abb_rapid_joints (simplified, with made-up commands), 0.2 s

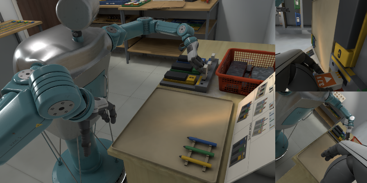R joints 98 69 -44 104 127 -103 -49, 449 -311 951, 0 -1 -100, -11 99 0, 96, tips 15 -12 123, 21 106 124, 4 106 125. L joints 82 82 -62 107 119 -42 -98, 599 335 834, 71 -5 -70, 4 100 -3, 20, tips 16 -23 124, 16 -71 125, 6 -45 63. Torso joints 101. Base. Camera 734 -608 1317, -40 74 -54, 90 42 -9
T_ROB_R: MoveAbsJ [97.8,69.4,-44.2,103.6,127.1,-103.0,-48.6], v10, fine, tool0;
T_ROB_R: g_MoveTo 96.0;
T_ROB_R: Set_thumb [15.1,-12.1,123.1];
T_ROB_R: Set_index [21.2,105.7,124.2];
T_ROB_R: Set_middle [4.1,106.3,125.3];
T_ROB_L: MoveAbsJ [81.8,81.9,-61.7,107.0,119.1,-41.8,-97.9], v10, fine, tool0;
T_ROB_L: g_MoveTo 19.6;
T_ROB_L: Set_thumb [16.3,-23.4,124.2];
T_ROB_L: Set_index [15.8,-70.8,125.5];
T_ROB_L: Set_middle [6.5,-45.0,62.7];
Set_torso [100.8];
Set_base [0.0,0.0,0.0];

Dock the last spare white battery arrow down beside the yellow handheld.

T_ROB_R: Set_thumb [15.0,-12.0,123.1];
T_ROB_R: Set_index [21.2,105.6,124.3];
T_ROB_L: MoveAbsJ [81.8,81.8,-61.7,107.3,118.7,-41.7,-97.5], v10, fine, tool0;
T_ROB_L: g_MoveTo 5.2;
T_ROB_L: Set_thumb [17.3,-38.0,121.0];
T_ROB_L: Set_index [17.3,-56.2,122.2];
T_ROB_L: Set_middle [6.5,-45.0,62.6];
Set_base [0.1,-0.2,0.0];
